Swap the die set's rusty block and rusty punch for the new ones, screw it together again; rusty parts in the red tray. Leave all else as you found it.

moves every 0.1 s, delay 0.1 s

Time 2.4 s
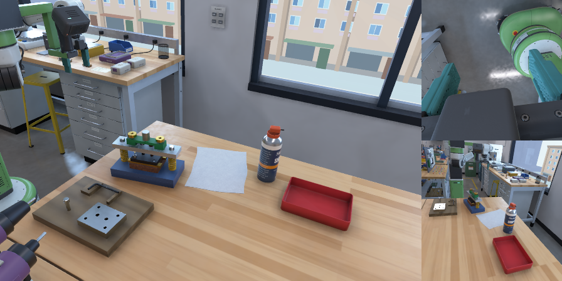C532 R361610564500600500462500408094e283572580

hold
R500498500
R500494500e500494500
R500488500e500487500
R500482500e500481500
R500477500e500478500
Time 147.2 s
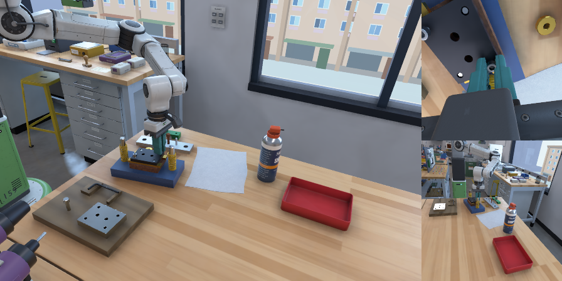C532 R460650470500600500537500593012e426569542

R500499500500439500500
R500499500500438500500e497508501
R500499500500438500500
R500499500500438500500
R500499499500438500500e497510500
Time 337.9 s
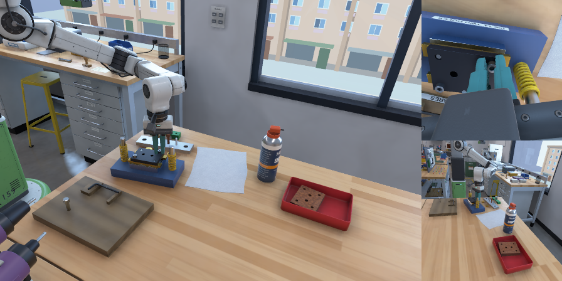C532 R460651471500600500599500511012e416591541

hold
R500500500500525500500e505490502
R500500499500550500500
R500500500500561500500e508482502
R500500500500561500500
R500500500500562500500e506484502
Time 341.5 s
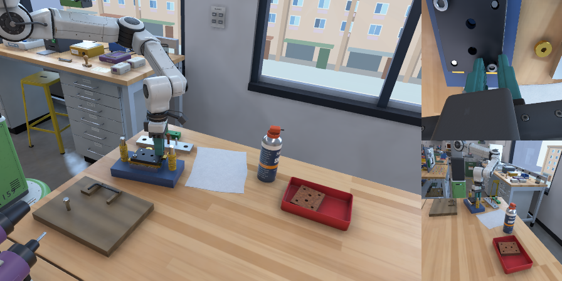C532 R460651471500600500491500600019e426565541

R500499500500441500500e499505500
R500499500500440500500
R500500500500440500500
R499500500500441500500e498506501
R500500500501441500500
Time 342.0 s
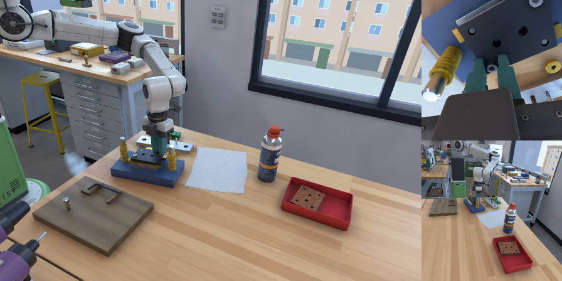C532 R460651470500600500408501540019e425569542

R500500500501440501500
R500500500500440500500e497510501
R500499500500441500500
R499500500500441500500e497508501
R500500500500441500500
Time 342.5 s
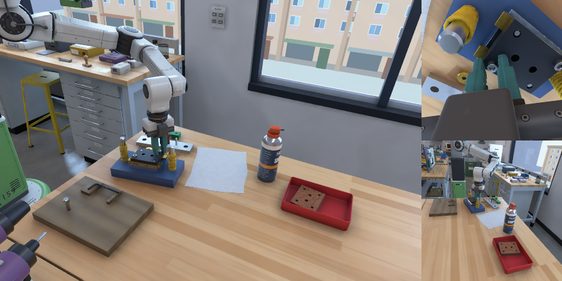C532 R460651471500600500415500448019e424573542

R500499500500441500500
R500500500500440500500e496511500
R500500500500440500500
R500500500500441500500
R499499500500441500500e496512499
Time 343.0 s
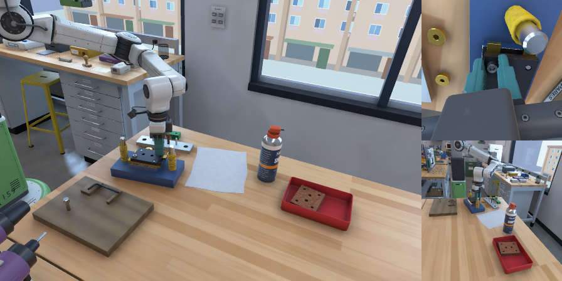C532 R460651471500600500516500401019e422579542

R499499500501441500500
R500500500501440500488
R500500500500440500500e494515498
R500500500500444500500
R500500500500465500500
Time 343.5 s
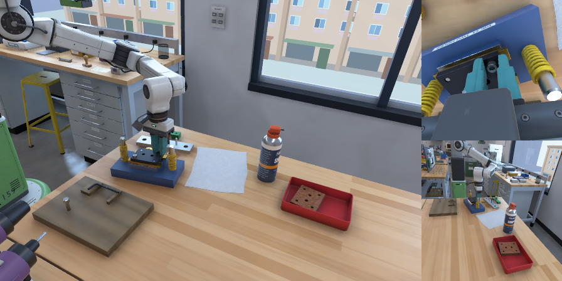C532 R460651471500600500594500466015e419586541

R500500500500486500500
hold
hold
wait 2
R500500500500524500500e504491502
R500500500500548500500
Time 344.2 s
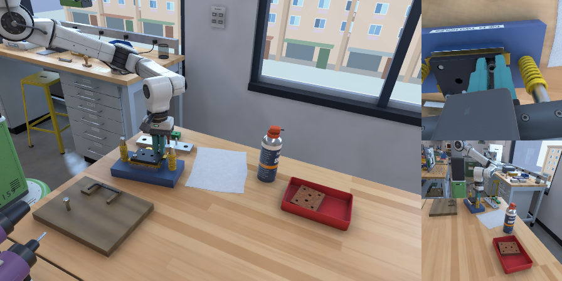C532 R460651471500600500599500487011e418589541

R500500500500558500500e506484502
R500500500500558500500
R500500500500558500500e506485501
R500500500500559500500
R499500500500559500500e505486501
